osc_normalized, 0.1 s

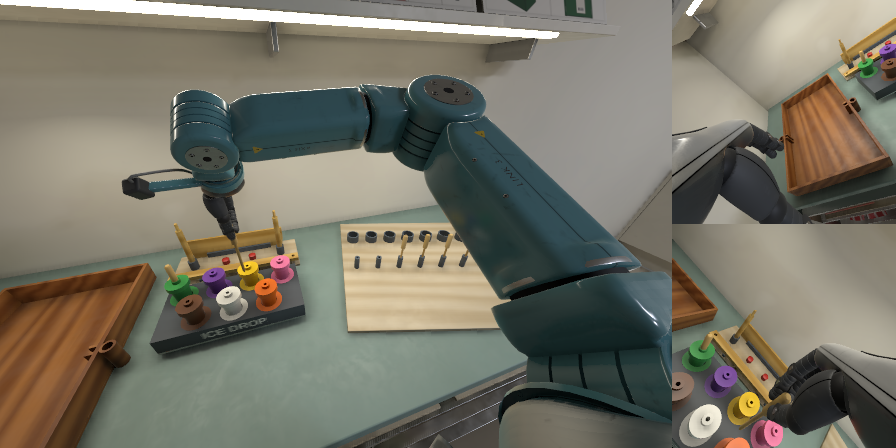R 581 -114 254, -1 0 -100, 97 -23 -1, 4, tips 16 38 124, 24 57 126, 6 59 125. L 388 391 315, 0 0 -100, -100 0 0, 96, tips 15 12 123, 21 -106 124, 4 -106 125. Base. Head -38 33. Camera 171 -55 503, 66 -52 -54, -62 -79 0

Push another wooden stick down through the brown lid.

[0.031, 0.142, -0.006, 0.006, 0.000, -0.003, 1.00, 0.000, 0.000, 0.000, 0.000, 0.000, 0.000, 0.000, 0.000, 0.000, 0.000, 0.000, 0.000, 0.000, 0.000, 0.000, -1.00, 0.000, 0.000, 0.000, 0.000, 0.000, 0.000, 0.000, 0.000, 0.000, 0.000, 0.000, 0.000, 0.000, 0.000]
